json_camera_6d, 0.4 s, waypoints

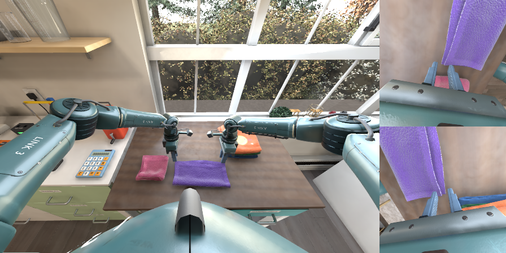R 166 161 641, -7 83 56, 0 -56 83, 26. L -76 155 651, 6 85 53, -2 53 -85, 26. Base. Head 0 43. Camera 1378, 0 -73 -68
{"right": {"position": [0.166, 0.161, 0.641], "rotation": [-0.998, -0.060, -0.037, 0.003, -0.557, 0.830], "gripper": 0.026}, "left": {"position": [-0.076, 0.155, 0.651], "rotation": [0.998, -0.039, -0.043, -0.016, 0.530, -0.848], "gripper": 0.026}, "base": [0.000, 0.000, 0.000], "head": [0.001, 0.753]}

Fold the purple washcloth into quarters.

{"right": {"position": [0.166, 0.139, 0.618], "rotation": [-0.994, 0.011, -0.108, -0.089, -0.648, 0.757], "gripper": 0.035}, "left": {"position": [-0.082, 0.131, 0.633], "rotation": [0.999, -0.038, -0.038, -0.010, 0.561, -0.828], "gripper": 0.034}, "base": [0.000, 0.000, 0.000], "head": [0.001, 0.753]}
